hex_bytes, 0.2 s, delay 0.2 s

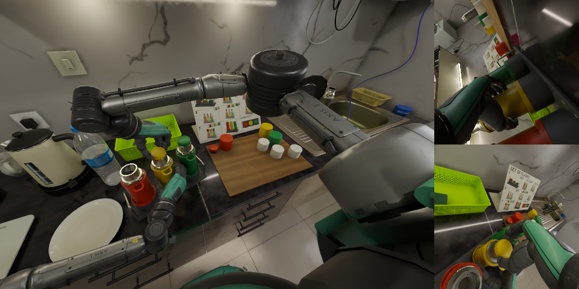R -185 325 326, -1 100 -1, 46 1 89, 38, tips 15 19 124, 24 72 125, 6 73 125, -10 43 56, -22 42 51. L -179 446 321, -63 18 76, -77 0 -64, 61, tips 15 -8 124, 21 -84 125, 3 -84 126, -12 -85 122, -28 -83 109. Base. Head -23 40. Camera 547, 1 67 74, 100 -2 0

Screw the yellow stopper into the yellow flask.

7FF8067F28008008008F17FF7DB8027FF8147FF80081380080080080080080080080080080080080080084A800800800800800800800800800800800800800800800800800800800800
